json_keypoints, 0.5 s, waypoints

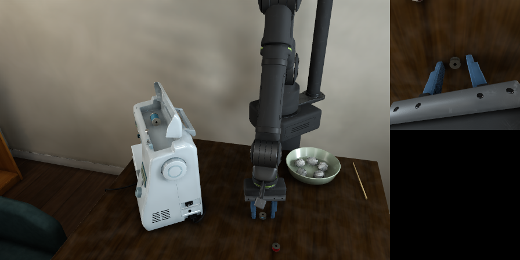R 346 346 15, 0 0 -100, 88 -48 0, 44. Camera 758 861 726, -33 -78 -53, -90 44 -8
{"arm": {"points": [345.6, 345.7, 135.3, 317.7, 361.3, 15.3, 373.7, 330.3, 15.3]}}

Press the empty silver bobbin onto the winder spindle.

{"arm": {"points": [347.2, 346.0, 141.3, 338.4, 351.0, 21.3, 356.0, 341.2, 21.3]}}
